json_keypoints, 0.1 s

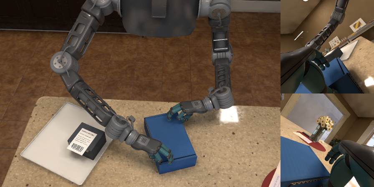R 590 43 85, 21 49 -85, 34 78 53, 61, tips 14 8 124, 23 85 125, 6 84 126, -10 41 66. L 387 98 87, 18 -53 -83, -23 80 -56, 61, tips 16 -9 125, 24 -84 125, 6 -85 125, -10 -40 66. Base. Camera 1222 31 1150, -67 -7 -74, -8 100 -2
{"right": {"points": [565.4, -15.6, 187.0, 576.5, 11.1, 63.7, 604.0, 74.3, 106.6], "thumb": [14.1, 8.2, 124.1], "index": [23.5, 84.8, 125.2], "middle": [6.5, 84.1, 125.8], "ring": [-9.9, 40.6, 66.3]}, "left": {"points": [365.6, 161.1, 186.5, 377.9, 129.8, 64.4, 396.4, 65.4, 109.5], "thumb": [16.0, -8.8, 124.9], "index": [24.2, -84.4, 124.9], "middle": [6.2, -84.7, 125.1], "ring": [-10.1, -40.3, 66.1]}, "base": [0.0, 0.0, 0.000]}

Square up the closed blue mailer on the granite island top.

{"right": {"points": [565.9, -14.1, 187.0, 577.7, 13.8, 64.4, 604.3, 74.7, 105.9], "thumb": [14.3, 10.5, 124.2], "index": [23.6, 85.0, 125.2], "ring": [-9.9, 40.6, 66.0]}, "left": {"points": [364.2, 159.0, 186.4, 376.6, 127.3, 64.7, 395.3, 64.2, 108.9], "thumb": [16.9, -10.4, 124.5], "index": [24.2, -84.6, 124.9], "ring": [-10.1, -40.3, 66.2]}, "base": [0.1, 0.0, 0.000]}
